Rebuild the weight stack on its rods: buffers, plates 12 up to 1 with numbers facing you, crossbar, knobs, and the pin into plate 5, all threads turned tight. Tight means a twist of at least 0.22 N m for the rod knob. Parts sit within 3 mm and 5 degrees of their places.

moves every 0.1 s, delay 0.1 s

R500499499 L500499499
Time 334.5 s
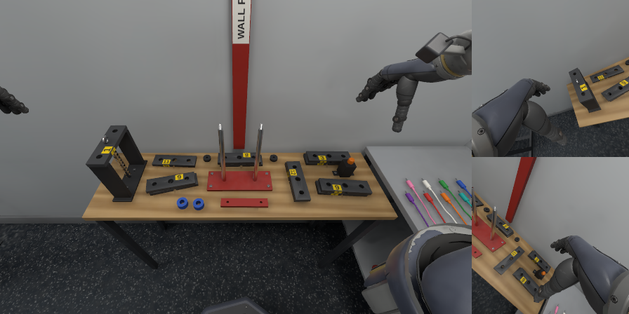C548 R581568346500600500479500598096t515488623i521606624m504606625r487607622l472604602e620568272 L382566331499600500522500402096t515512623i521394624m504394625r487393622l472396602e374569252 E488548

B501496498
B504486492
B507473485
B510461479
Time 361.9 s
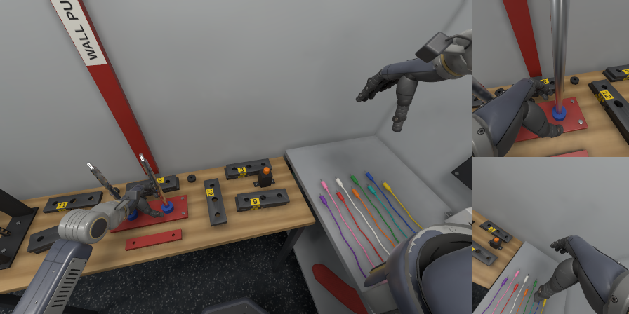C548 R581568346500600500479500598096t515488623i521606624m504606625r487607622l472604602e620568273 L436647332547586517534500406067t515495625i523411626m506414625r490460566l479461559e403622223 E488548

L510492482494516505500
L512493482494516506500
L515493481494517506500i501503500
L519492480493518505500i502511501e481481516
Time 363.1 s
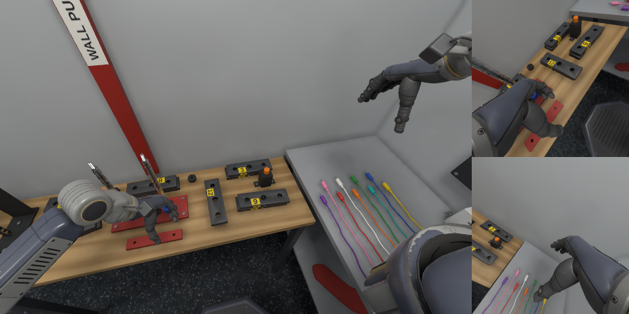C548 R582568346500600500479500598096t515488623i521606624m504606625r487607622l472604602e620568273 L451638309516594471469477408061t515495625i526425625m505412625r490460566l479461559e383603243 E488548

L513504507504518503500i498489500m501500500e501492524
L515504509506517502500
L517503512508517501500i499497500
L517504516509516501500
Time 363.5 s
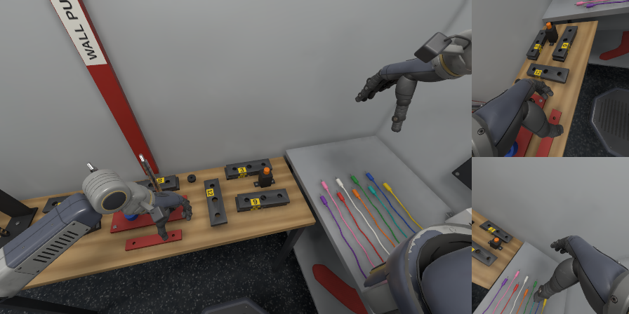C548 R581568346500600500479500598096t515488623i521606624m504606625r487607622l472604602e620567272 L459640312501597474443480421067t515495625i524413625m506412625r490460566l479461559e386600254 E488548

L517506518510515500500
L516506519510514500500
L514506519510514500500
L514506518510515500500
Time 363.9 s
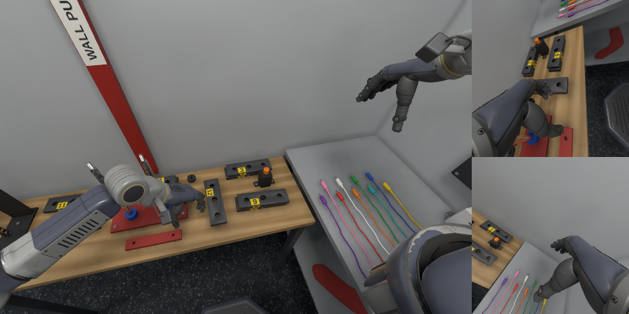C548 R581568346500600500479500598096t515488623i521606624m504606625r487607622l472604602e620568272 L466643321496599489426489434068t515495625i524411626m506412625r490460566l479461559e389600262 E488548

L515506518510515500500e508498515
L516506518510515500500
L515506518510515500500
L515506518510515500500
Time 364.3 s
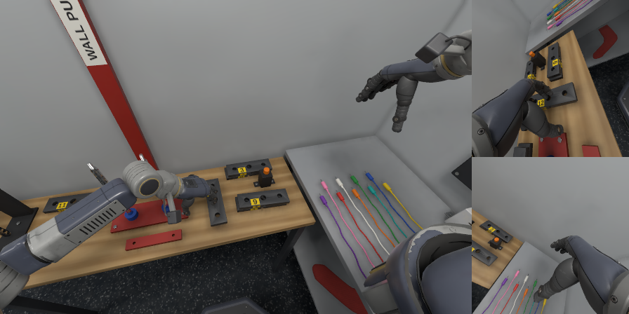C548 R581568346500600500479500598096t515488623i521606624m504606625r487607622l472604602e620568272 L473646330494600505412497453068t515495625i524411626m506412625r490460566l479461559e393600268 E488548

L515506518510515499500
L513505517509513499500
L510504514508511500500
L507503509506508500500
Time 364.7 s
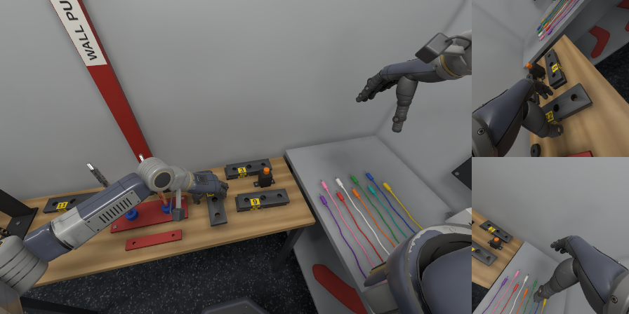C548 R581568346500600500479500598096t515488623i521606624m504606625r487607622l472604602e620568272 L479648339497598519404503472068t515495625i524411626m506412625r490460566l479461559e398600273 E488548

hold
hold
L499499499500500500500
hold
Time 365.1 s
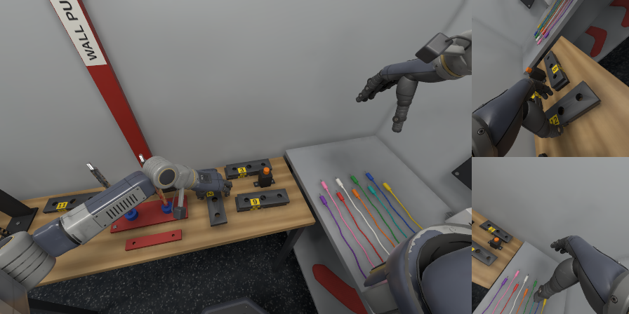C548 R581568346500600500479500598096t515488623i521606624m504606625r487607622l472604602e620568272 L481649341498597523403504478068t515495625i524411626m506412625r490460566l479461559e399601274 E488548

hold
L499505499
L498511499e501502499
L498514498500501500500
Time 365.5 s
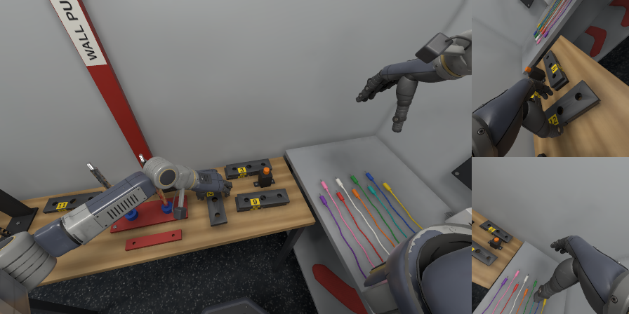C548 R581568346500600500479500598096t515488623i521606624m504606625r487607622l472604602e620568272 L481651341498597523403503478068t515495625i524411626m506412625r490460566l479461559e399601274 E488548

L498514499
L499513499
L500511499
hold
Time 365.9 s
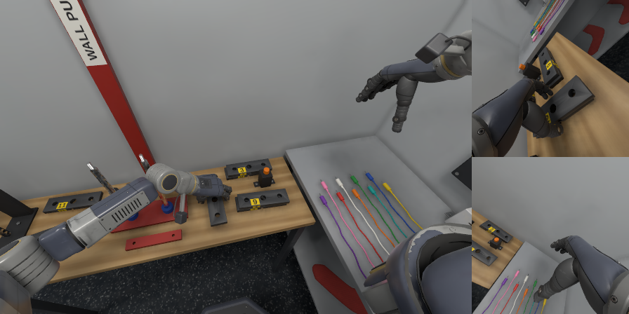C548 R581568346500600500479500598096t515488623i521606624m504606625r487607622l472604602e620568272 L480657341498597523402503479068t515495625i524411626m506412625r490460566l479461559e400604272 E488548

L499501498
hold
hold
Lt500497500i500502500m500504500
Lt500489500i500510500m500512500
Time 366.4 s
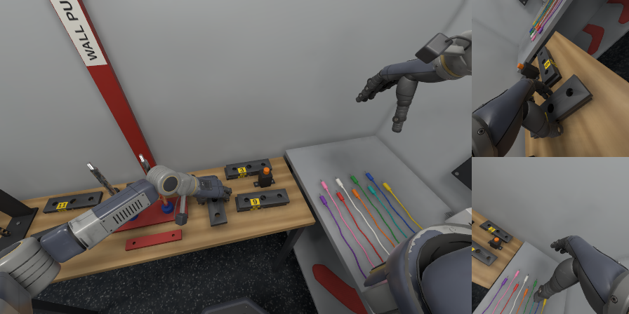C548 R581568346500600500479500598096t515488623i521606624m504606625r487607622l472604602e620568272 L480658341498597523402503479068t515495625i524411626m506412625r490460566l479461559e400604272 E488548

Li500510500m500512500
Lt500490500i500510500
Lt500499500i500500499m500501500
Lt501487498i499505499m500507498r500500499l500500499
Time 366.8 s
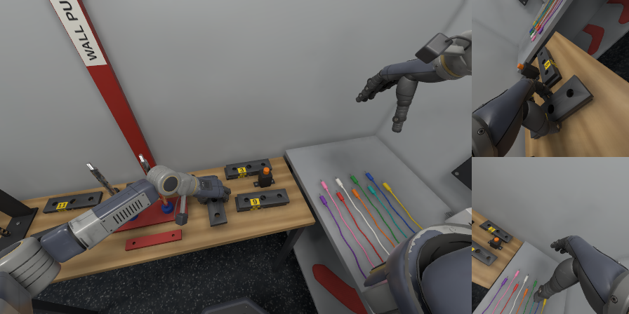C548 R581568346500600500479500598096t515488623i521606624m504606625r487607622l472604602e620568272 L480658341498597523402503479051t515487625i524420626m506420626r490460566l479461559e400604272 E488548

Lt502472494i499513498m500514496r500500497l501500497
Lt503463489i498519497m500520494
L500498499r500500497l501499497
L500493499t503462488i498521496m499522493r500500497
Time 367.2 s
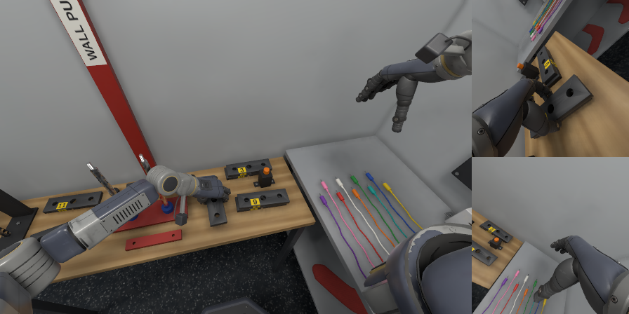C548 R581568346500600500479500598096t515488623i521606624m504606625r487607622l472604602e620568272 L480658341499597523402503479047t516484624i523421625m506421625r490460563l479461557e400604272 E488548

L500485499r500500497l500500498
L499473500501498500500t502463488r500500497l500500498
L498463499501495500500e491484506
L496453497500490500500t501463488i499521496r500499497l500499498
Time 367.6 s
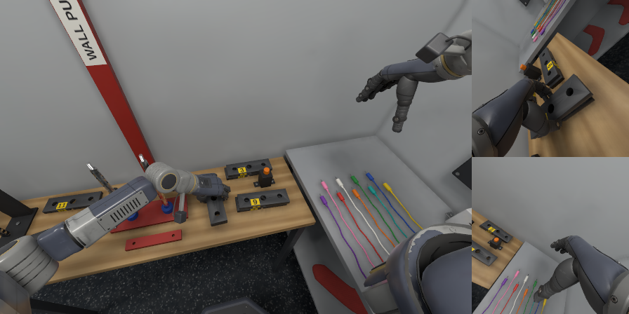C548 R581568346500600500479500598096t515488623i521606624m504606625r487607622l472604602e620568272 L480651340498597523403503476047t516484624i523421625m506421625r490460560l479460554e398600273 E488548

L494450497500485500500
L492451497500483500500
L491452497500482500500t500463488r499499499l500499499
L492452498500482500500e495480508
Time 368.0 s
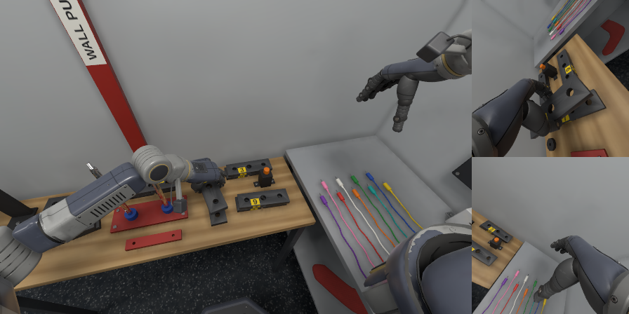C548 R581568346500600500479500598096t515488623i521606624m504606625r487607622l472604602e620567272 L477631340493597522411503455047t516484624i524421625m506421625r490459557l479459552e394593275 E488548

L492453497500483500500e496478510
L492453497500483500500t502462488r500499499e498476512
L492453497500482500500e500474514
L492452498500482500500e502473515
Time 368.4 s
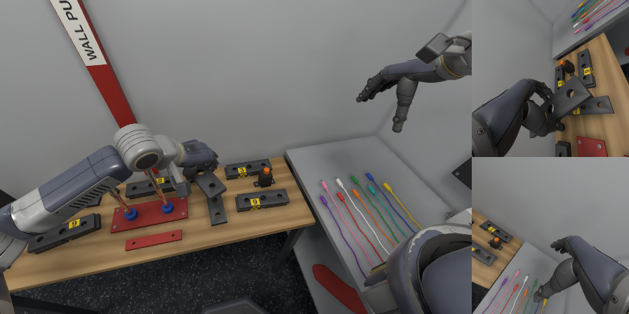C548 R581568346500600500479500598096t515488623i521606624m504606625r487607622l472604602e620568272 L474614339488597519424503436047t515484624i524422625m506421625r490458557l478458551e393586278 E488548

L492453498500482500500e505470516
L492453497500482501500e506468516
L491454497500482501500e508466515
L487460497500483500500e505469509
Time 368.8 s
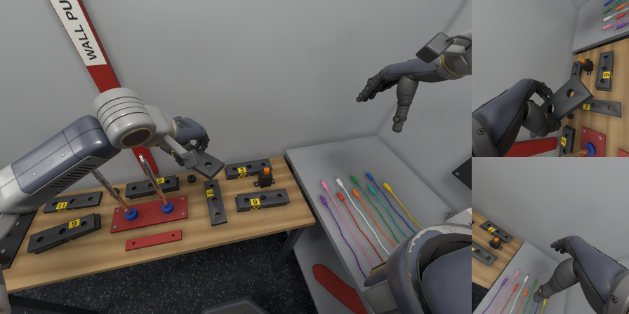C548 R581568346500600500479500598096t515488623i521606624m504606625r487607622l472604602e620567272 L469591339482597515447504415047t515484624i524422625m506421625r490457556l478458551e396569286 E488548

L482467496500483500500
L475477494500482500500
L468486493500482500500
L462496493500482500500
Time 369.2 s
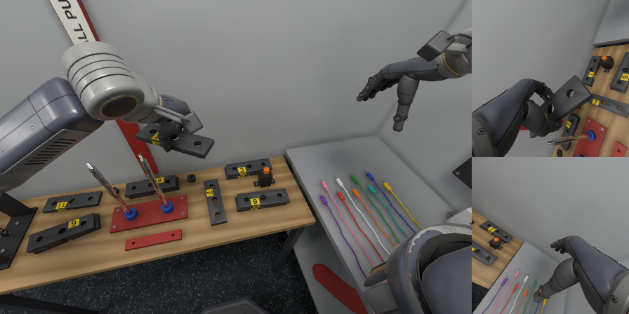C548 R581568346500600500479500598096t515488623i521606624m504606625r487607622l472604602e620567272 L462580337480597511469504405047t515484624i524422625m506421625r490457556l478458551e395562286 E488548

L458502492500483501500e483500482
L457504491499483501500e479492477
L457504491500483500500e479487473
L459504491500483500500e482494476
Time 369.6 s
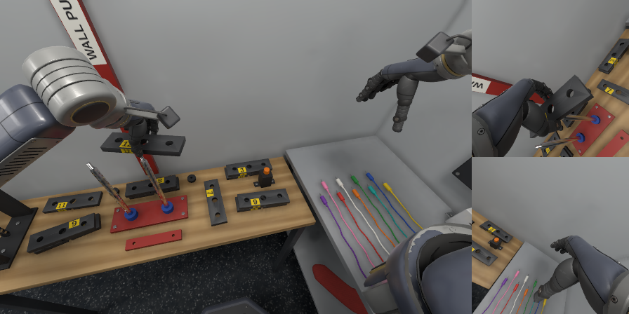C548 R581568346500600500479500598096t515488623i521606624m504606625r487607622l472604602e620568272 L442582334478597503499503400047t515484624i524422625m506421625r490457556l478458551e384561274 E488548

L463503492500485500500e486494478
L473502494500489500500e489487481
L482499496500492501500e493489488
L492497497e498494496
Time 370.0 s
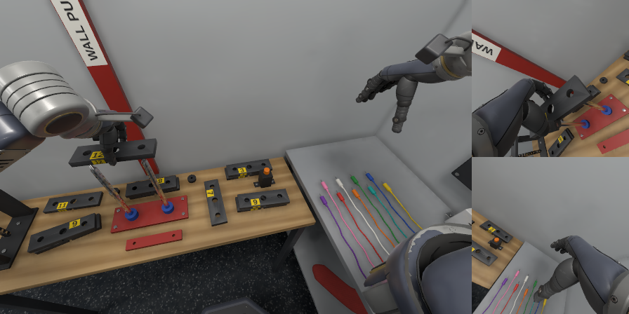C548 R581569346500600500479500598096t515488623i521606624m504606625r487607622l472604602e620568272 L427585331478597499519503402047t515484624i524422625m506421625r490457556l478458551e379558266 E488548

L499497498
hold
hold
hold
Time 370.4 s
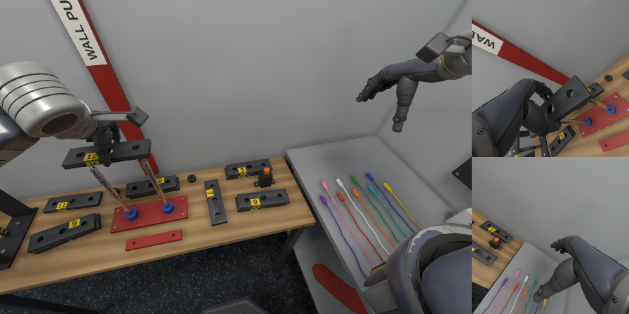C548 R581568346500600500479500598096t515488623i521606624m504606625r487607622l472604602e620568272 L426585331477597498521503402047t515484624i524422625m506421625r490457556l478458551e379557265 E488548

hold
hold
hold
L501496498
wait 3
L500498498502499500500
L500501498504499500500
L500506498504500500500
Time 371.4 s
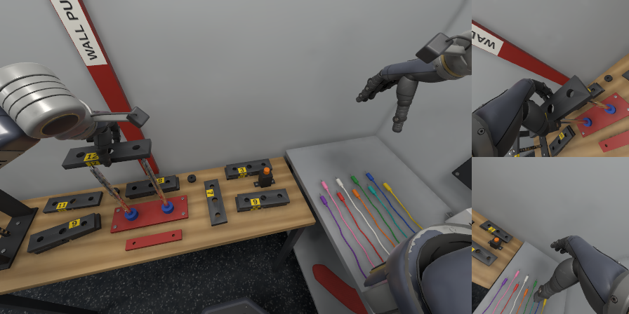C548 R581568346500600500479500598096t515488623i521606624m504606625r487607622l472604602e620568272 L426585331477597499521504402047t515484624i524422625m506421625r490457556l478458551e379558265 E488548

L501511499503500500500
L501514499
L501515499
L500515498t504462489
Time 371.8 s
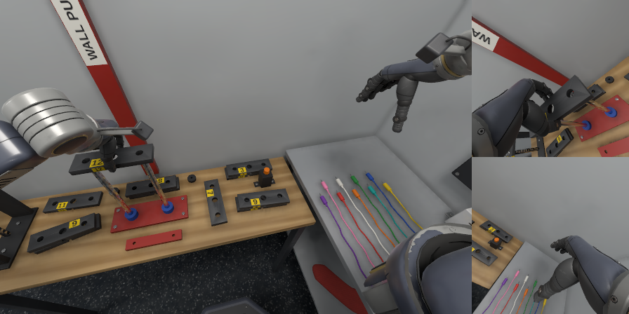C548 R581568346500600500479500598096t515488623i521606624m504606625r487607622l472604602e620568272 L426592331477597503522509403047t515484624i524422625m506421625r490457556l478458551e378563263 E488548

L500516498e500507498
L500523498e500511497
L500530498e500517496
L500537498e500520495
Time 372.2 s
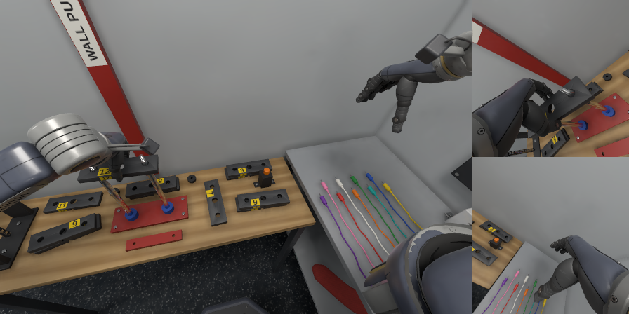C548 R581568346500600500479500598096t515488623i521606624m504606625r487607622l472604602e620568272 L426601331477597503522509403047t515484624i524422625m506421625r490457556l478458551e378567262 E488548

L500541498e502522495
L500543498500499500500e502522495
L500543498e503521495
L500543498e503521494
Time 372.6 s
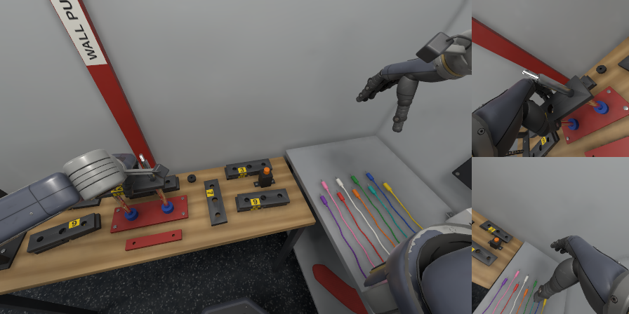C548 R581568346500600500479500598096t515488623i521606624m504606625r487607622l472604602e620568272 L426622331477597503522508403047t515484624i524422625m506421625r490457556l478458551e378579259 E488548

L500543498e504520495
L500542497e505520495
L500540498e506519496
L500532498e505515497
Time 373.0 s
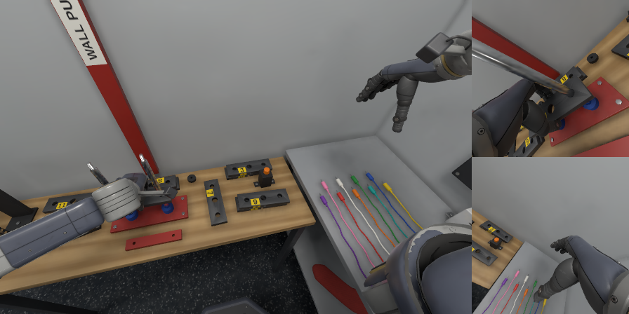C548 R581568346500600500479500598096t515488623i521606624m504606625r487607622l472604602e620568272 L426643331477597503522508403047t515484624i524422625m506421625r490457556l478458551e380588256 E488548

L500523498e504511499
L500514498e503507500
L500508498e502504500
Le501502500
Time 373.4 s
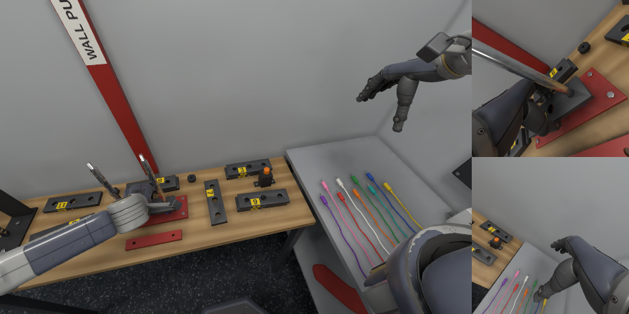C548 R581568346500600500479500598096t515488623i521606624m504606625r487607622l472604602e620567272 L426653331477597503521508403047t515484624i524422625m506421625r490457556l478458551e382591255 E488548

L500499498
hold
hold
L500501498t502480496i499510498m500511497
Lt501500500i500501500m500501500
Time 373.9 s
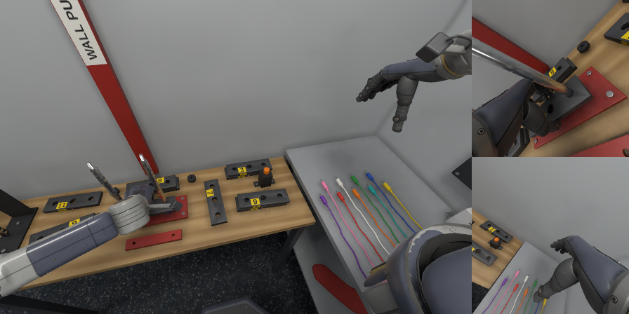C548 R581568346500600500479500598096t515488623i521606624m504606625r487607622l472604602e620568272 L426653331477597504522509403047t515484624i524422625m506421625r490457556l478458551e382592255 E488548

Lt500502500i500499500m500499500
Lt500503500i500498500m500498500
Lt500503500i500497500m500497500
Lt500509500i500493500m500493500r500501502l500501501
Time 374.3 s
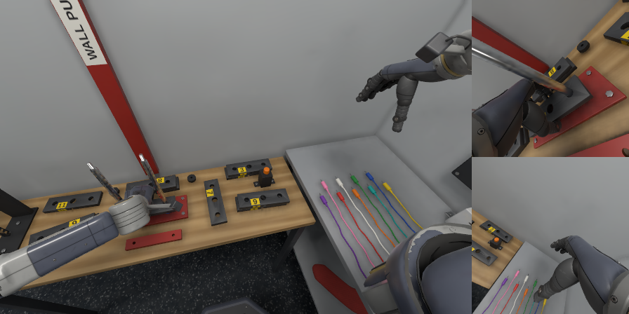C548 R581568346500600500479500598096t515488623i521606624m504606625r487607622l472604602e620568272 L426654331477597503522508403053t514487624i524419625m506418626r490457556l478458551e382592256 E488548

Lt500509500i499490500m500490500r500503503l500502504
Li499495500m500495500r500501506l500501503
Lt501502500m500500499r500501504l501501506
Lt501500500m500502500
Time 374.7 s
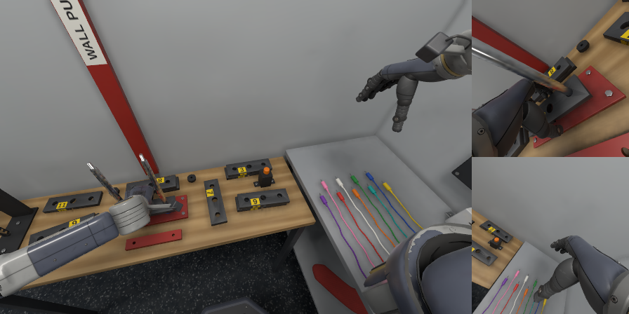C548 R581568346500600500479500598096t515488623i521606624m504606625r487607622l472604602e620568272 L426654331477597503522508403070t515496624i524411625m506410625r490460562l478460556e382592256 E488548

L499494499i500501500m500501500r500500502
L500484498t500499500r500500502
L501478490r500500502l500500501e495489499
L504477477r500500502e492489492
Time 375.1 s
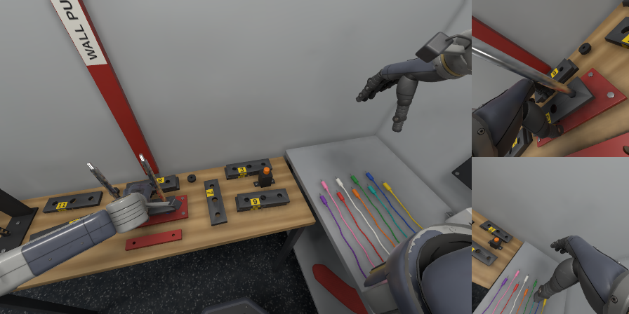C548 R581568346500600500479500598096t515488623i521606624m504606625r487607622l472604602e620568272 L426648330477597503522508403068t515495624i524411625m506411625r490460564l479461559e380590255 E488548

L503479464r500500502e490492482
L497481455499501499500e487490469
L486482455e484483457
L472483461499501499500e484474445
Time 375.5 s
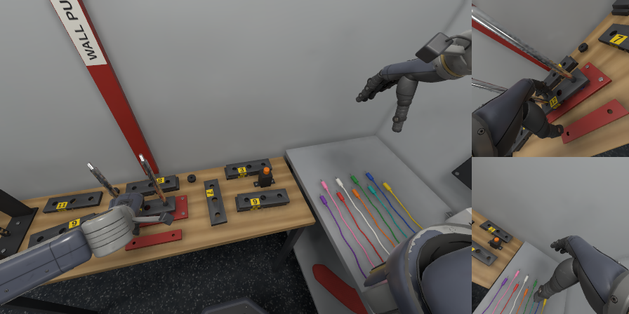C548 R581568346500600500479500598096t515488623i521606624m504606625r487607622l472604602e620568272 L425639312478597503521508403068t515495624i524411625m506411625r490460566l479461559e375585242 E488548

L460486472499501498500e488466438
L452488484e494462441
L448490494499501499500e500462453
L447492501e502465465
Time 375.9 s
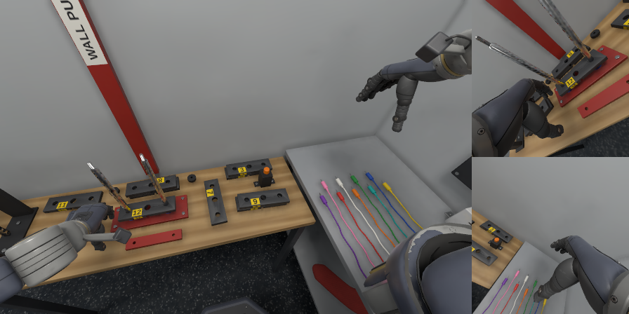C548 R581568346500600500479500598096t515488623i521606624m504606625r487607622l472604602e620568273 L408634304480598502520506402068t515495624i524411625m506411625r490460566l479461559e372573222 E488548

L448495506500500499500e502468480
L448497510500500499500
L448500514500501499500
L450504519500501499500
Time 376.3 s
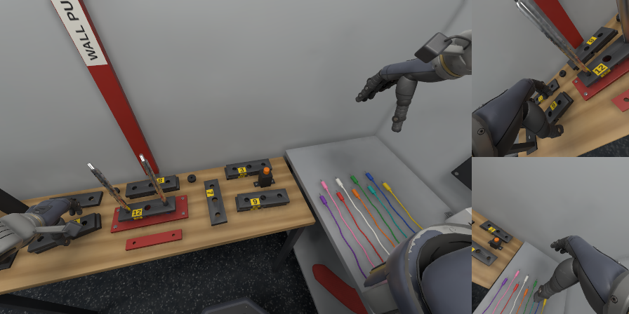C548 R581568346500600500479500598096t515488623i521606624m504606625r487607622l472604602e620568273 L382633309481598501519505402068t515495624i524411625m506411625r490460566l479461559e372556212 E488548

L454508524
L458512528500500499500e495495532
L464517532500501499500e495501538
L470521536e497510542
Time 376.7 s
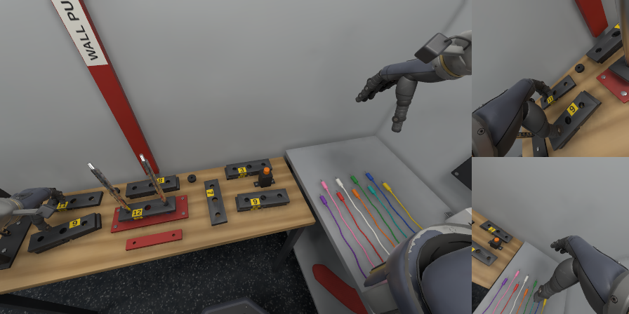C548 R581568346500600500479500598096t515488623i521606624m504606625r487607622l472604602e620568273 L365638320483599500518504402068t515495624i524411625m506411625r490460566l479461559e371554221 E488548

L476524537
L482525538500500499500
L488523533
L493518524500501500500
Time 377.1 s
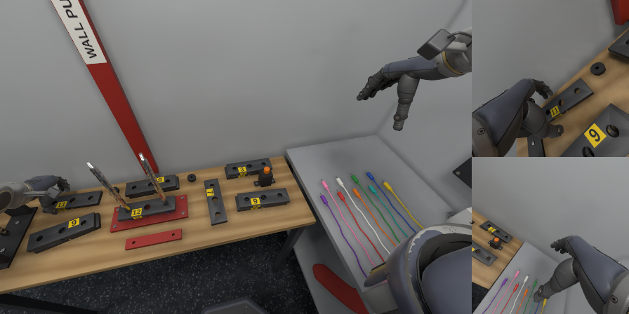C548 R581567346500600500479500598096t515488623i521606624m504606625r487607622l472604602e620567273 L354649338484599500517503402068t515495624i524411625m506411625r490460566l479461559e371563242 E488548

L497511513e504511517
L500504504500500500500e502504510
hold
hold
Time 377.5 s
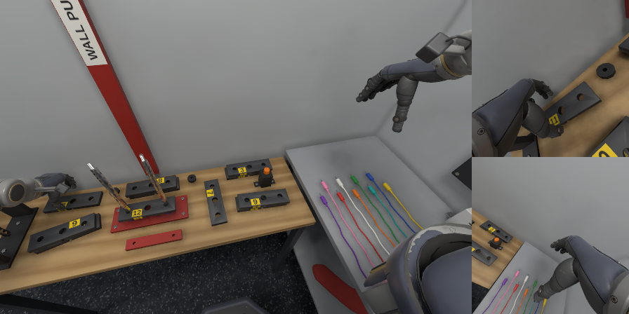C548 R581568346500600500479500598096t515488623i521606624m504606625r487607622l472604602e620568272 L353652342484599500517503401068t515495624i524411625m506411625r490460566l479461559e372567247 E488548

hold
hold
hold
L501505499
L501511500500501500500
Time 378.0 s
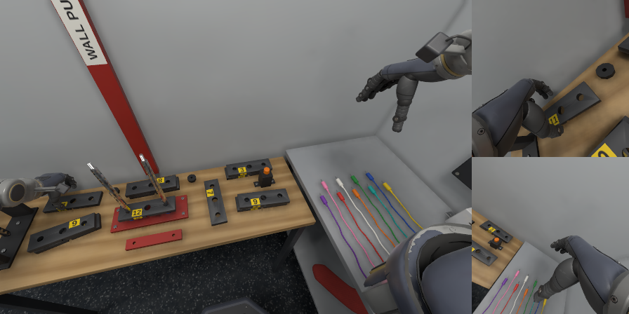C548 R581568346500600500479500598096t515488623i521606624m504606625r487607622l472604602e620568272 L353653342484599500517503401068t515495624i524411625m506411625r490460566l479461559e372567247 E488548

L501515500
L501515500
L501513499
L500510499
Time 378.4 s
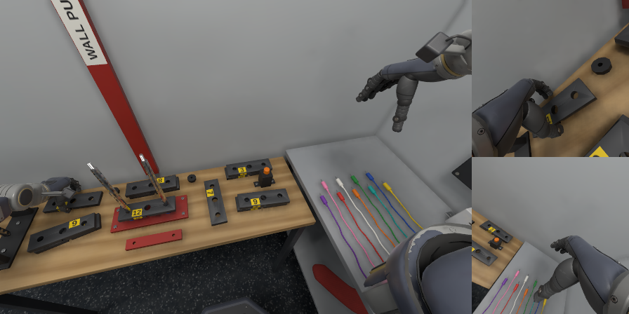C548 R581568346500600500479500598096t515488623i521606624m504606625r487607622l472604602e620568272 L354659342484599500516503401068t515495624i524411625m506411625r490460566l479461559e373571248 E488548

L500506499
L500501499
hold
hold
Lt500491500i500508500m500508500
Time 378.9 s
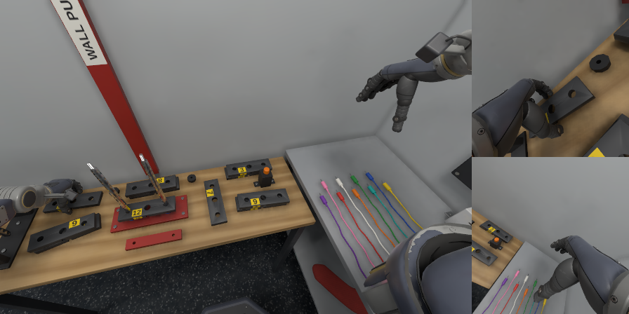C548 R581568346500600500479500598096t515488623i521606624m504606625r487607622l472604602e620568273 L354661342484599500516502401068t515495624i524411625m506411625r490460566l479461559e373573248 E488548

Lt500487500i500512500m500512500
Li500512500m500512500
L500501499t501488500i500510500
Lt501495500i500503500m500503499
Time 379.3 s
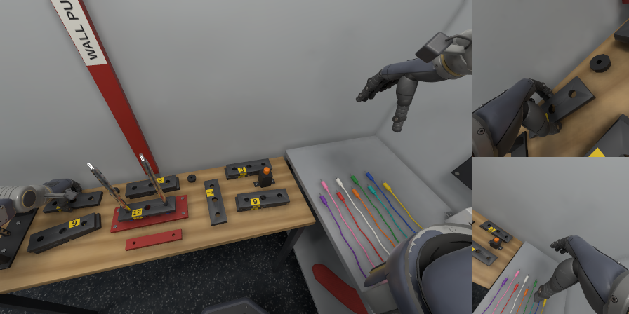C548 R581568346500600500479500598096t515488623i521606624m504606625r487607622l472604602e620568273 L353661343484599500516503401051t514488624i524421626m506421626r490460566l479461559e373573248 E488548

Lt502479497i499509498m500509497r500499498l500500498
Lt504465492i498516497m499516495r500500497
Lt504462489i498519496m499519494r500500497l501500497
L500498499t504461489i498521496m499521494r500500497
L500491499r500500497l501499498e499491499
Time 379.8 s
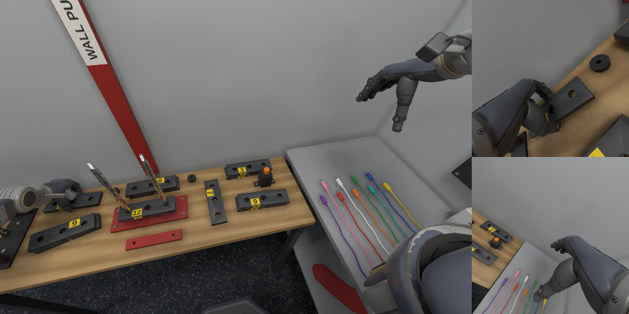C548 R581568346500600500479500598096t515488623i521606624m504606625r487607622l472604602e620568273 L354661342484599500516502401049t514485624i523421625m506421625r490460563l479461557e373573248 E488548

L502480499r500500497l501499498
L504466499t504461488r500500497l500500498
L511454498t503460488l500500498
Re500501501 L520444497r500499497l500500498e497461493
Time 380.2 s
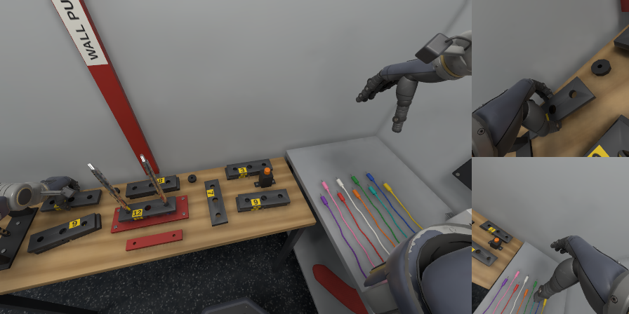C548 R581568346500600500479501598096t515488623i521606624m504606625r487607622l472604602e621568272 L355655341485599500516502401048t515486625i523422626m506422625r490460560l479460554e373568246 E488548

L525443496e499459494
L526446496500499500500l500499498e502461494
L526448496
L527448495r499499499e502480490
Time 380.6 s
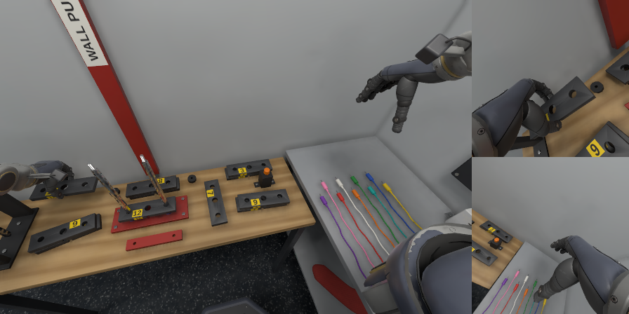C548 R581568346500600500479500598096t515488623i521606624m504606625r487607622l472604602e620568272 L365630340484599500517503401048t515486625i523422626m506422626r490459557l479459552e372547241 E488548

L526447496500499500500e500492488
L525447495e500496491
L526447495e500499495
L526448496e499506500
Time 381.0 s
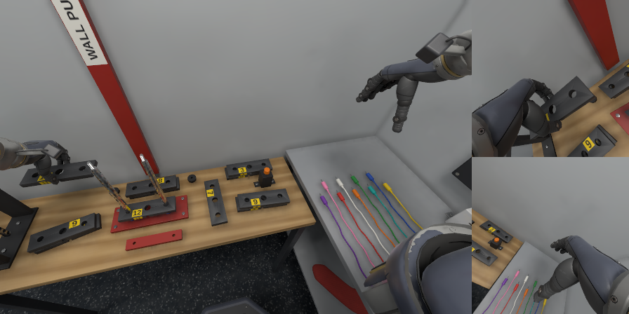C548 R581568346500600500479500598096t515488623i521606624m504606625r487607622l472604602e620568272 L375611339484599500518503402048t515486625i523422626m506422626r490458556l478459551e372545237 E488548

L527449496e498511504
L529450495500499500500e500504510
L536458494e501503516
L546471493t501460488r500499499l500499500e501508521
